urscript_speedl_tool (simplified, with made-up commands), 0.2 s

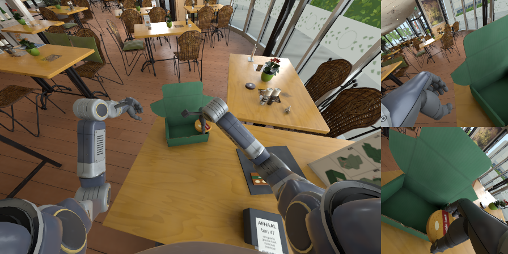R 63 510 424, 1 100 -1, -6 1 100, 84, tips 16 -4 125, 21 95 127, 3 94 126, -12 93 122, -28 95 107. L -247 449 432, 26 95 17, 12 15 -98, 28, tips 15 -25 124, 21 -68 125, 4 -69 125, -13 -69 121, -28 -71 109. Base. Head -3 52. Camera 657, 0 78 62, 100 0 0

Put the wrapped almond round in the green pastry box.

right: speedl(in_tool([0.270, 0.087, 0.007, 0.00, 0.01, -0.35]), a=5)
right: rq_move(73)
right: set_thumb([-0.005, 0.000, 0.000])
right: set_index([0.000, 0.000, 0.000])
right: set_middle([0.000, 0.000, 0.000])
right: set_ring([0.000, 0.000, 0.000])
right: set_little([0.000, 0.000, 0.000])
left: speedl(in_tool([-0.002, 0.000, 0.000, 0.00, 0.00, 0.00]), a=5)
left: rq_move(179)
left: set_thumb([0.000, 0.000, 0.000])
left: set_index([0.000, 0.000, 0.000])
left: set_middle([0.000, 0.000, 0.000])
left: set_ring([0.000, 0.000, 0.000])
left: set_little([0.000, 0.000, 0.000])
set_base([0.000, 0.000, 0.00])
set_head([0.00, 0.00])
